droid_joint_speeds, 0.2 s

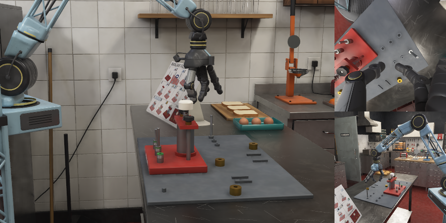R joints 37 26 5 101 -3 53 -46, 606 -357 198, 0 0 -100, 97 26 -1, 26, tips 0 -26 176, 30 123 158, 0 23 178, -30 119 162. Torso joints 528. Base. Camera -505 -1506 465, 63 75 -20, 77 -64 0

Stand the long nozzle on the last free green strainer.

[-0.33, 0.31, -0.12, -0.43, 0.09, 0.14, 0.86, 0.83, 0.000, 0.000, 0.000, 0.000, 0.000, 0.000, 0.000, 0.000, 0.000, 0.000, 0.000, 0.000, 0.000, 0.000, 0.000, 0.00]
